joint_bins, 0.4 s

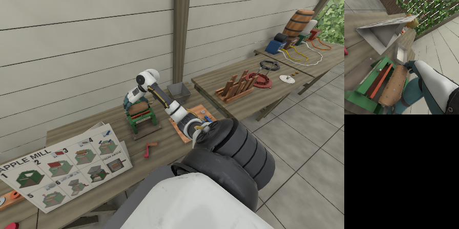R joints 26 29 96 58 -91 -64, 528 -310 950, 25 -8 -97, 34 94 0, 96, tips 16 -19 120, 21 115 119, 5 113 122, -12 109 121, -28 105 101. Torso joints 399. Base. Head -50 51. Camera 46 -63 1495, 39 -48 -79, -77 -64 1

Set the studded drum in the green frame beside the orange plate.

126 127 126 127 131 125 255 128 126 128 128 128 128 128 128 128 128 128 128 128 128 128 128 128 128 128 128 128
